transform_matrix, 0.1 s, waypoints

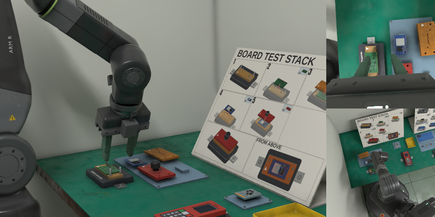R 320 -94 55, 22 37 -91, 86 -51 0, 50. Camera -600 -779 392, 84 51 -20, 51 -86 -4
matrix: 0.459 0.861 0.218 0.320 0.780 -0.508 0.365 -0.094 0.425 0.002 -0.905 0.055; gripper: 0.050

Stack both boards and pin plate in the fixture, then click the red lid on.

matrix: 0.420 0.876 0.239 0.419 0.759 -0.483 0.437 -0.115 0.498 -0.002 -0.867 0.059; gripper: 0.061
